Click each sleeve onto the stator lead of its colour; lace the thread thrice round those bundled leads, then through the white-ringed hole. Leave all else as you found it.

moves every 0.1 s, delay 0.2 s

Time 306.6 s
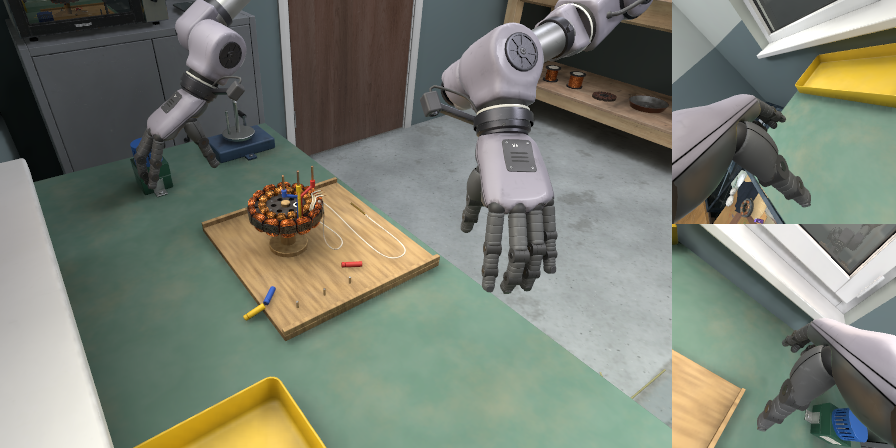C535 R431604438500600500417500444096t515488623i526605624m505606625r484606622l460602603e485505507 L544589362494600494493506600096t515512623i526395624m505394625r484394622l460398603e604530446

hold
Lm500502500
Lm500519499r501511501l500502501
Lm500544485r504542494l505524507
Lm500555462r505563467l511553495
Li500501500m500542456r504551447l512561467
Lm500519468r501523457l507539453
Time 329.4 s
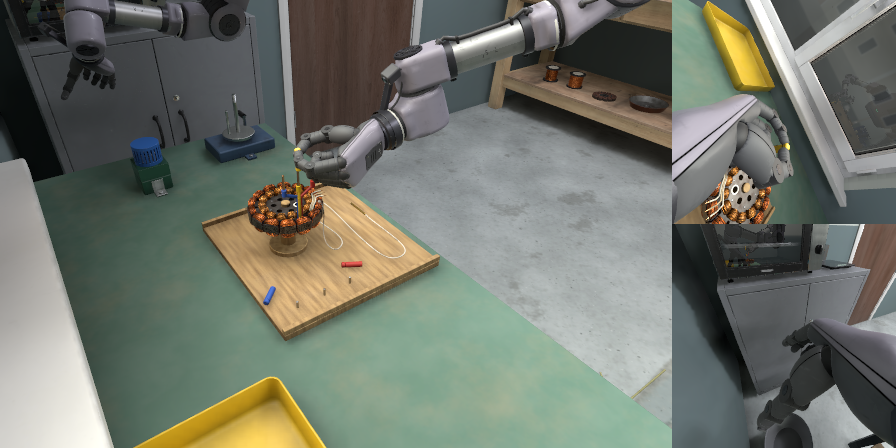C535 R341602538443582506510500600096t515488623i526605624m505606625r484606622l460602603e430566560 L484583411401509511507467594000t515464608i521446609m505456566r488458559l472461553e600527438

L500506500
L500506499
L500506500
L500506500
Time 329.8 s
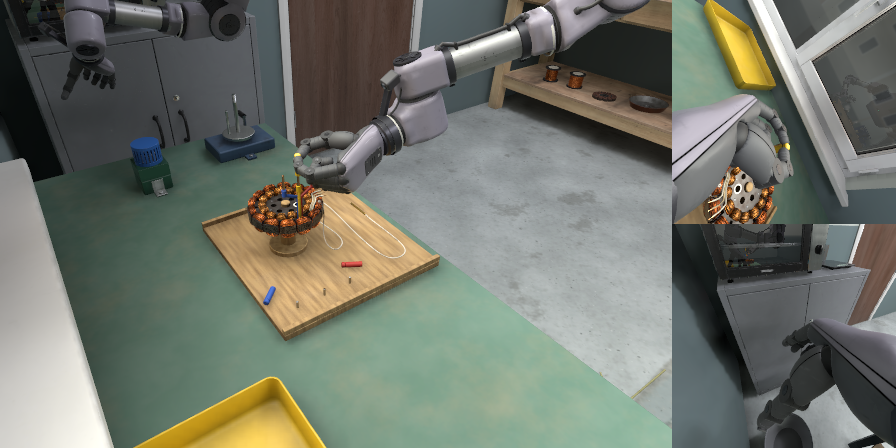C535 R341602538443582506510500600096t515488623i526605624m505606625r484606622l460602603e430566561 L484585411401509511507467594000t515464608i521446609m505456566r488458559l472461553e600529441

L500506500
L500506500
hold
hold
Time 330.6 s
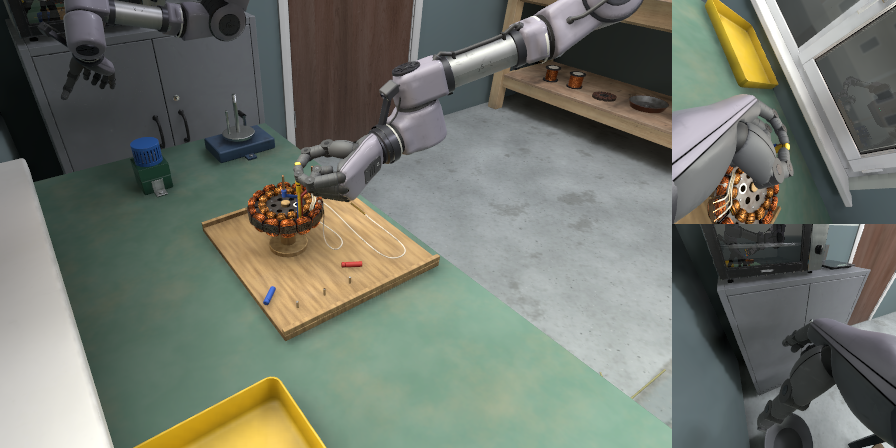C535 R341602538443582506510500600096t515488623i526605624m505606625r484606622l460602603e430566561 L484588411401509511507467594000t515464608i521446609m505456566r488458559l472461553e599533446

Lt500501500i500501500
Li500499500
hold
Lt500501500i500498500
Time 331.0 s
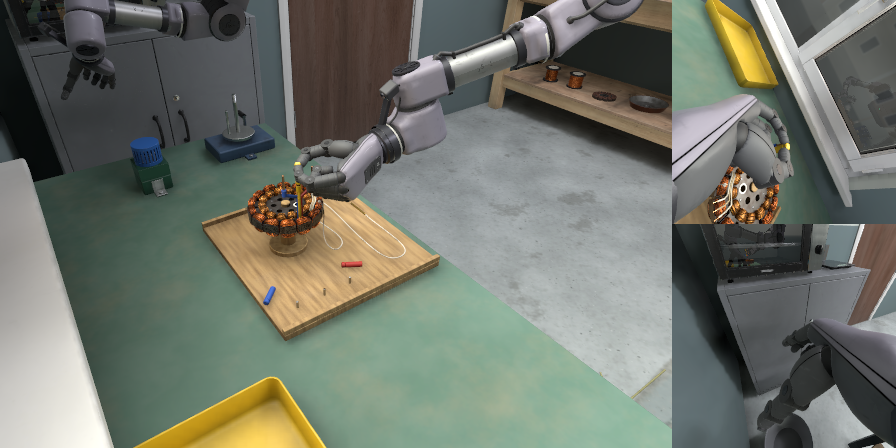C535 R341602538443582506510500600096t515488623i526605624m505606625r484606622l460602603e430566561 L484588411401509511507467594000t515465609i521446609m505456566r488458559l472461553e599533446

Li500498500
Lt500504500i500496500
Lt500503500i500495500m500500502r500501502l500501502
Lt500501500m500501505r500501505l500501504
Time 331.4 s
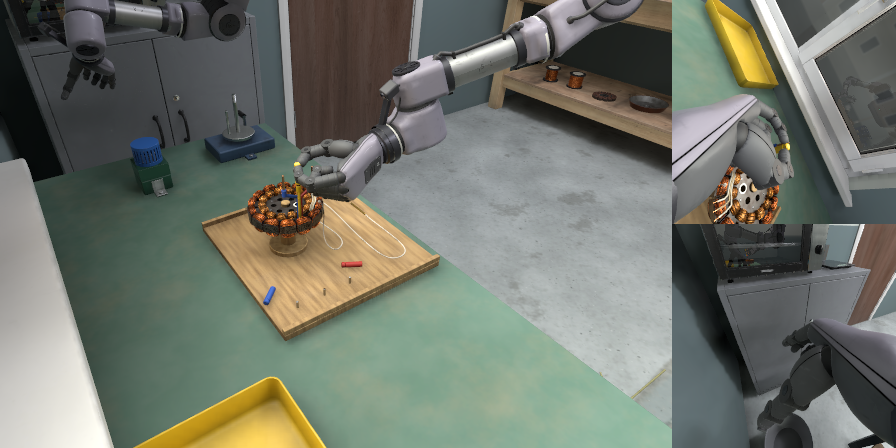C535 R341602538443582506510500600096t515488623i526605624m505606625r484606622l460602603e430566561 L484588411401509511507467594001t515466609i522444609m505456566r488458559l472461553e599533446

Lt501500500m500500506r500501505l500501504
Lm500500505r500500505l500501504
Lm500500504r500500503
L500498500
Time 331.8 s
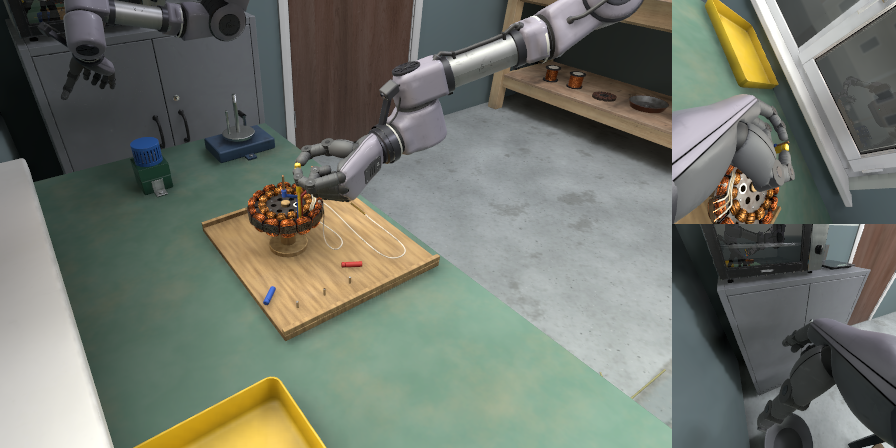C535 R341602538443582506510500600096t515488623i526605624m505606625r484606622l460602603e430566561 L484588411401509511507467594006t515468609i522439609m505457571r489460563l473462557e599533446

L500494500l500500501
L500490500t500496500i500503500
L500489500t500495500i500505500
L500491499498500501500t500495500
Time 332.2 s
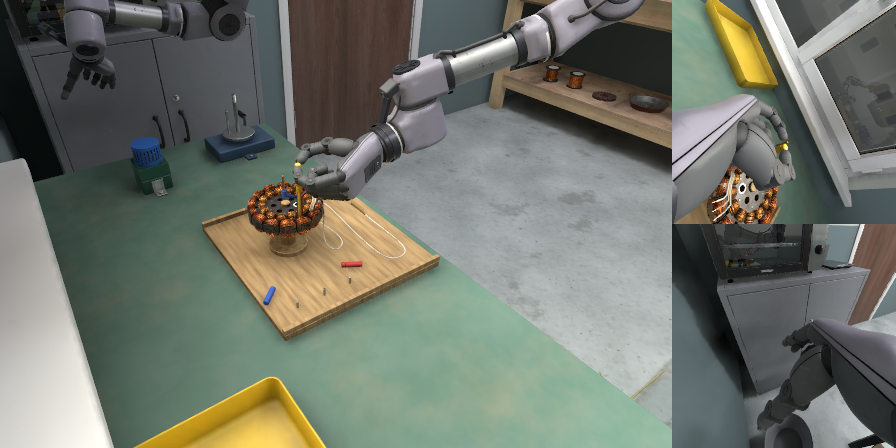C535 R341602538443582506510500600096t515488623i526605624m505606625r484606622l460602603e430566561 L484587411401509511507467594005t516468609i522439609m505457574r489460566l473462559e600530443

L498495497494500501500t500501500i500501500
L497499495491500501500t501496498i500504498m500500499r500500499l500500499
L496502493489501502500t500501500i500501500m500499500r500500501l500501500
L497505495491501501500t500499500i500501500l500501500
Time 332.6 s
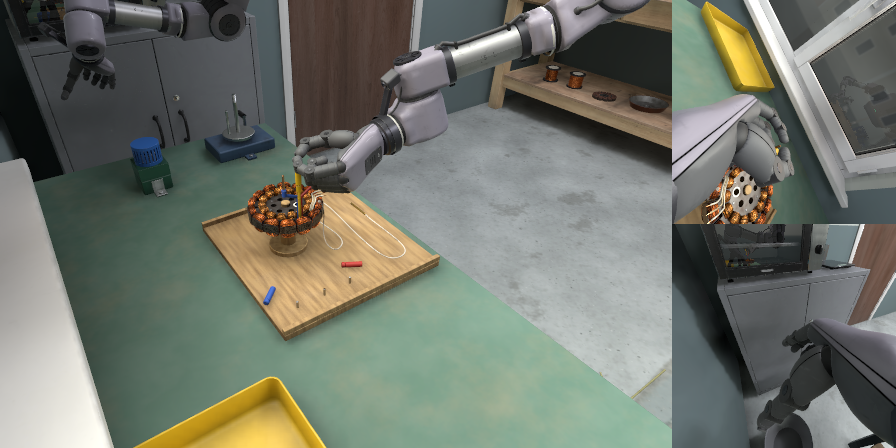C535 R341602538443582506510500600096t515488623i526605624m505606625r484606622l460602603e430566560 L484584411401509510507471595000t516464609i522444609m505457574r489460566l473462560e600529442

L499508498t500494498i499505498m500500499r500500499l500500499
L501509499t500499500i500500501m500500501r500501500l500499500
L501508499t500498499i500502499m500501500r500500499
L501508499t498502502i500497502m500500501r500500501l500500501
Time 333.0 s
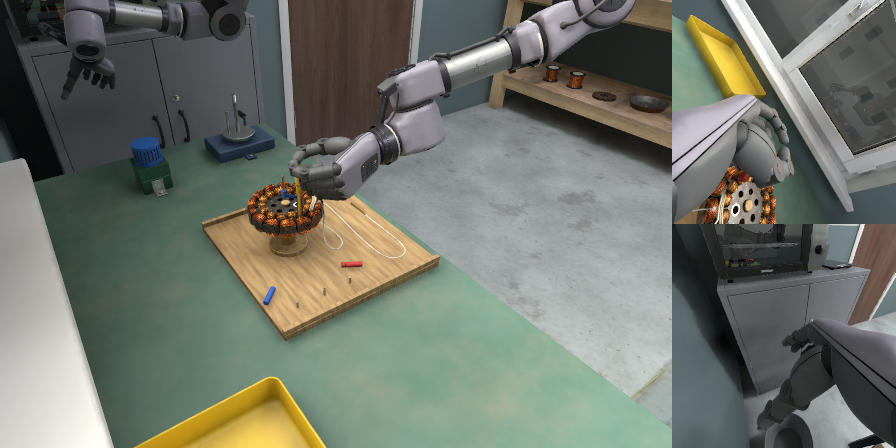C535 R341601538443582506510500600096t515488623i526605624m505606625r484606622l460602603e430566561 L483585409401509510509482598000t516462608i522446609m505456574r489460566l473463559e598536450

L501509499500500500500t496502502i500498501
L501509500
hold
Lt493502502
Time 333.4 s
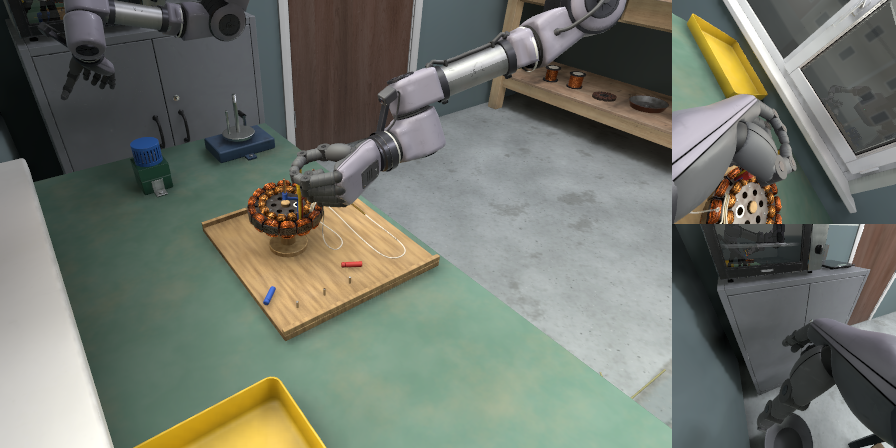C535 R341602538443582505510500600096t515488623i526605624m505606625r484606622l460602603e430566561 L483588408401509510509482598000t520461608i522446609m505456574r489460566l473462560e597538454

Lt490502501
L500502502t489502501
L500498503t488502501
L499495503
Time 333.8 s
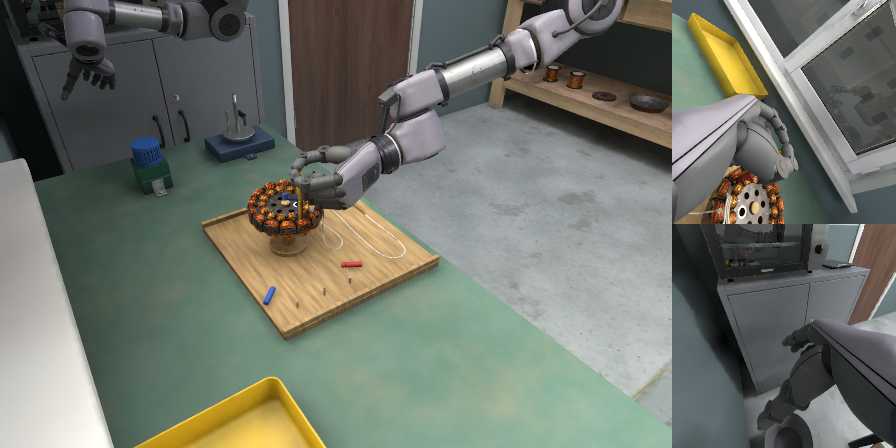C535 R341602537443582505510500600096t515488623i526605624m505606625r484606622l460602603e430566560 L483588408401509510509482598000t521462608i522445610m505456574r489460566l473463560e597539454

L499492503t489503501
L499490503
L499487502
L500489501t498501500
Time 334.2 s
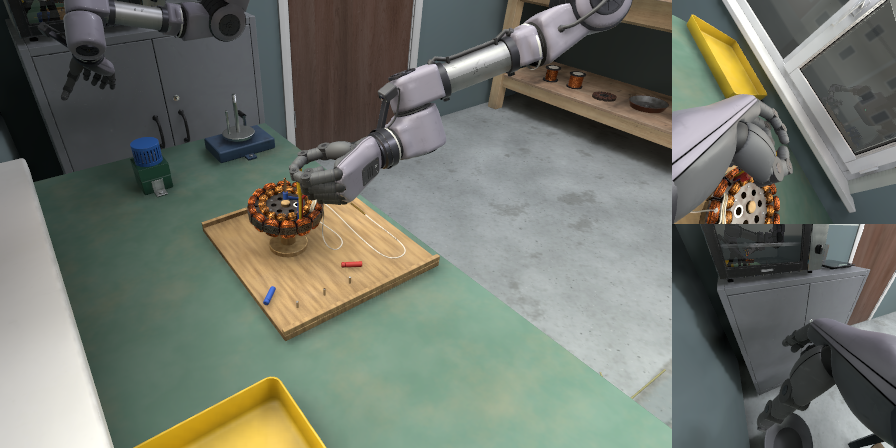C535 R341602538443582506510500600096t515488623i526605624m505606625r484606622l460602603e430566561 L483585408401509510509482598000t512463609i522445610m505456574r489460566l473463560e599535449

Lt503500500
Lt506498500
Lt506498500
Lt504498499
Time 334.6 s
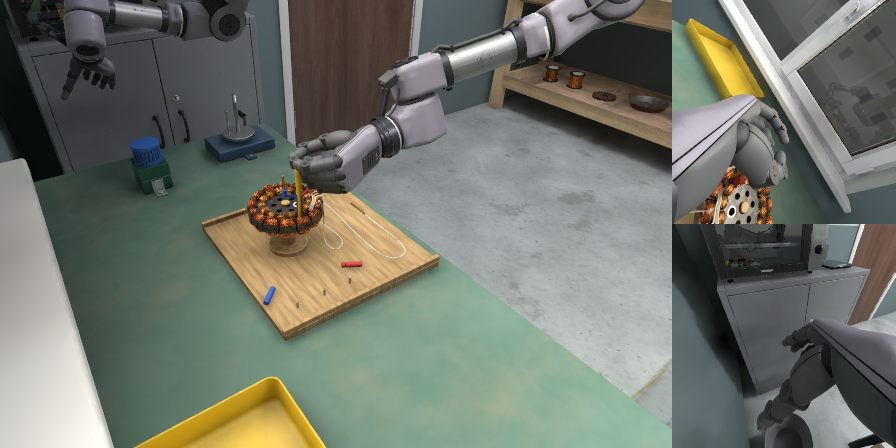C535 R341602538443582506510500600096t515488623i526605624m505606625r484606622l460602603e430566561 L483582409401509510509482598000t510464609i522445610m505456574r489460566l473463560e599532445

L500494496497499501500t502503499i500496500
L500483491491498501500t501507500i501493500
L500475484482497502500t501508500i501492500
L501471478472496503500
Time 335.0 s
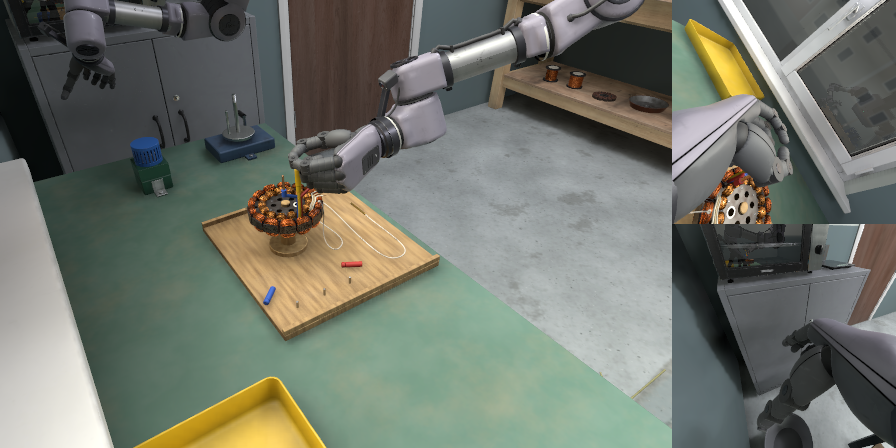C535 R341601538443582506510500600096t515488623i526605624m505606625r484606622l460602603e430566561 L483581408401509510508484598000t515463608i522444610m505456574r489460566l473463560e599532445

L500472477467497505500
L499474480466499505500
L497479484469501505500
L495485487471503504500
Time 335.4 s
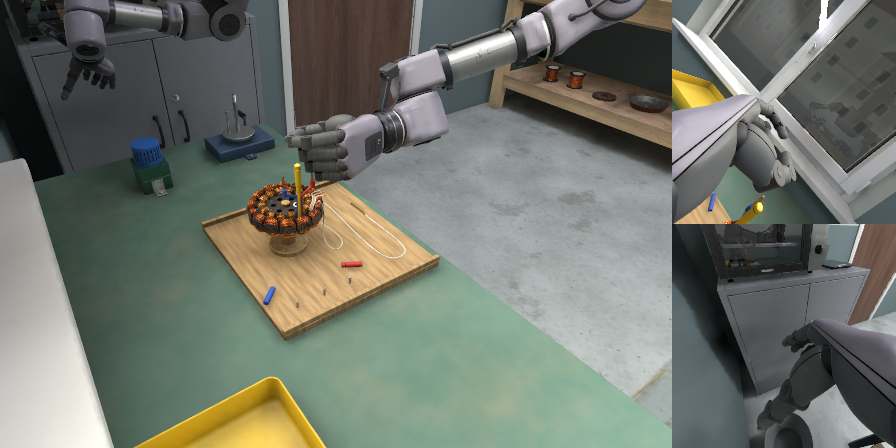C535 R341602538443582505510500600096t515488623i526605624m505606625r484606622l460602603e430566561 L483570400400508503504519598009t516470608i522436610m505456574r489460566l473463560e599533444

L492494489473506502500
L490502491474508500500
L488510491475511498500
L485518491476513496500
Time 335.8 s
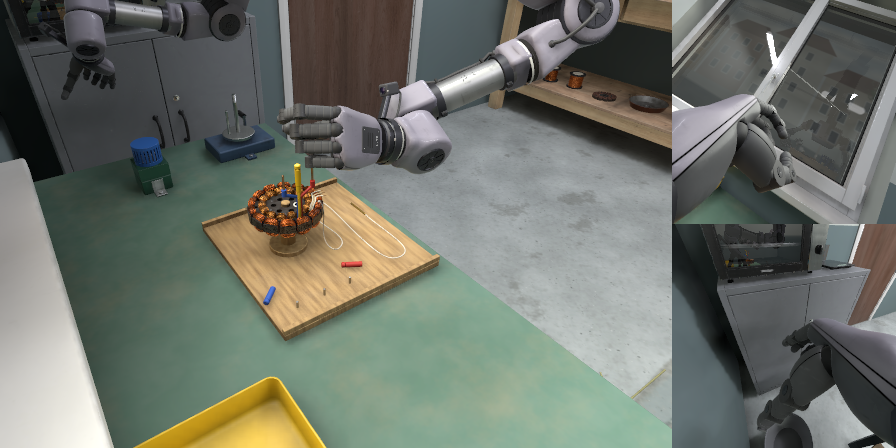C535 R341601538443582506510500600096t515488623i526605624m505606625r484606622l460602603e430566561 L481564394400505506508557582010t516471608i522436610m505456574r489460566l473463560e592543449

L483527491478515494500
L483533491481515491500
L483540491483515488500
L483544490484516485500
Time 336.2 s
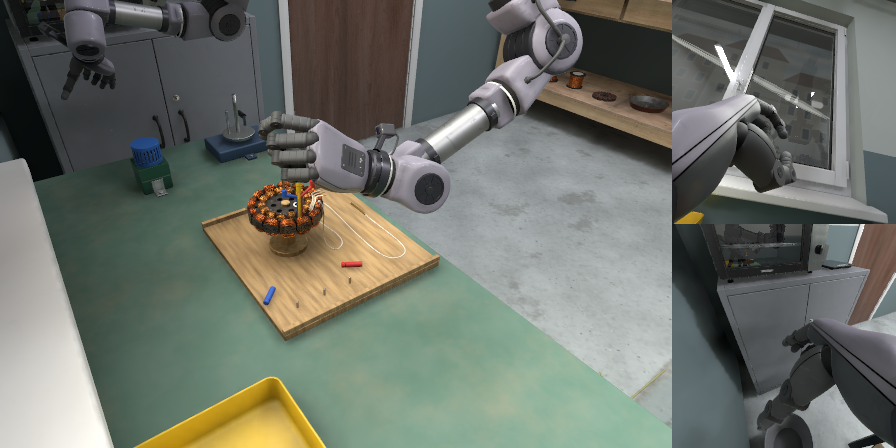C535 R341602538443582506510500600096t515488623i526605624m505606625r484606622l460602603e430566560 L476571391403515520524580555010t516471608i522436610m505456574r489460566l473463560e579554444

L483548490485517481500
L484552491486518476500
L487552492488518471500
L490551494491517467500
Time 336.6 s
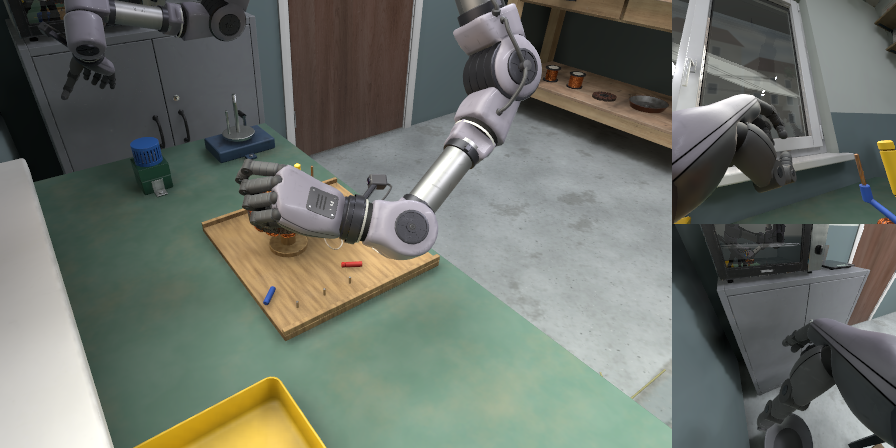C535 R341601538443582506510500600096t515488623i526605624m505606625r484606622l460602603e430566560 L469589388415540535550582528010t516471608i522436610m505456574r489460566l473463560e562560435

L495544495493514464500
L501537497495512463500
L506530498496509462500
L509526499498507462500
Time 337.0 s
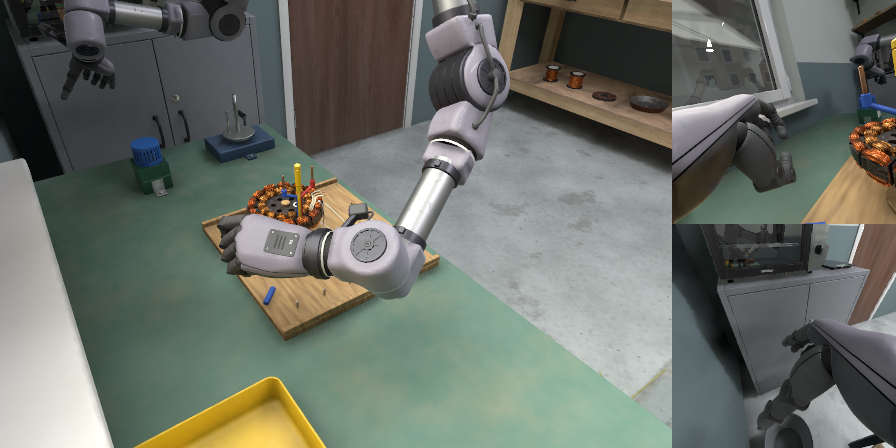C535 R341601538443582506510500600096t515488623i526605624m505606625r484606622l460602603e430566560 L466613386456578545587549502010t516471608i522436610m505456574r489460566l473463560e547559421

L510523499498504466500
L509524500499502474500
L506519500499501485500
L503510501
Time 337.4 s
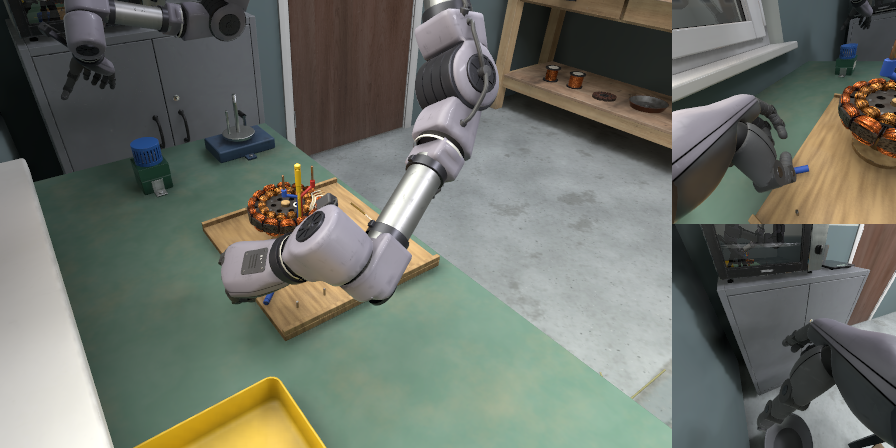C535 R341601538443582506510500600096t515488623i526605624m505606625r484606622l460602603e430566560 L471625386502589545600501493010t516471608i522436610m505456574r489460566l473463560e540557416

L501502500499500498500
hold
hold
hold
